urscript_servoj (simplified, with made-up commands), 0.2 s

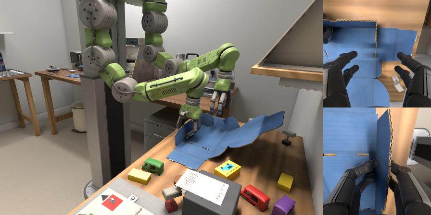R joints -20 -3 31 81 119 151 -43, 440 -61 800, -8 0 -100, -100 -2 8, 0, tips 19 -4 145, 18 8 146, -18 7 145, -18 -6 145. L joints -11 0 57 57 117 152 35, 524 113 891, 0 0 -100, 3 100 0, 88, tips 18 52 147, 18 -52 147, -18 -52 146, -18 51 147. Torso joints 695. Base. Camera 732 -762 1199, -49 80 -34, 85 53 3
right: servoj([-0.3435, -0.0470, 0.5451, 1.4132, 2.0812, 2.6316, -0.7521])
right: rq_move(255)
right: set_thumb([0.019, -0.004, 0.145])
right: set_index([0.018, 0.008, 0.146])
right: set_middle([-0.018, 0.007, 0.145])
right: set_ring([-0.018, -0.006, 0.145])
left: servoj([-0.1877, -0.0054, 0.9939, 1.0032, 2.0343, 2.6525, 0.6174])
left: rq_move(78)
left: set_thumb([0.018, 0.052, 0.147])
left: set_index([0.018, -0.052, 0.147])
left: set_middle([-0.018, -0.052, 0.146])
left: set_ring([-0.018, 0.051, 0.147])
set_torso([0.695])
set_base([0.000, 0.000, 0.0000])

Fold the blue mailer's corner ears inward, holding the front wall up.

right: servoj([-0.3431, -0.0414, 0.5170, 1.4145, 2.1059, 2.6039, -0.7351])
right: set_thumb([0.018, 0.020, 0.130])
right: set_index([0.018, -0.030, 0.120])
right: set_middle([-0.018, -0.030, 0.120])
right: set_ring([-0.018, 0.029, 0.121])
left: servoj([-0.1878, 0.0006, 0.9930, 0.9959, 2.0384, 2.6474, 0.6619])
left: rq_move(77)
left: set_thumb([0.018, 0.052, 0.146])
left: set_middle([-0.018, -0.052, 0.147])
left: set_ring([-0.018, 0.052, 0.147])
set_base([0.000, 0.000, 0.0002])
